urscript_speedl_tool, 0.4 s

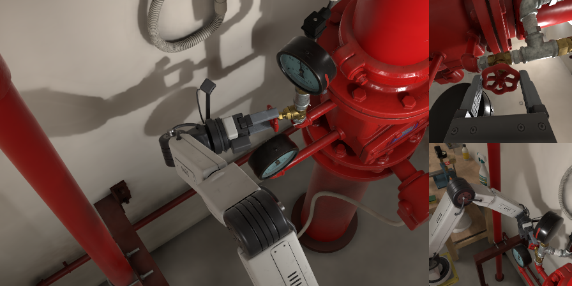R 64 1248 564, 95 0 31, 4 -99 -12, 51. Camera 2429, -3 92 38, 100 3 0

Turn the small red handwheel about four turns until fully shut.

speedl(in_tool([0.000, 0.001, 0.000, 0.00, 0.00, 1.75]), a=5)
rq_move(100)
